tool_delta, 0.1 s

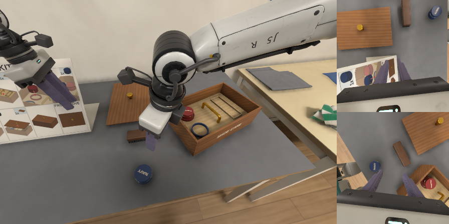R -32 338 225, -16 98 13, 43 -5 90, 72. L -356 314 350, 17 98 4, 24 0 -97, 30. Base. Head 0 46. Camera 473, 0 72 69, 100 0 0

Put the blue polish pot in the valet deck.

R506447514504486493500 L500500500 B500500500
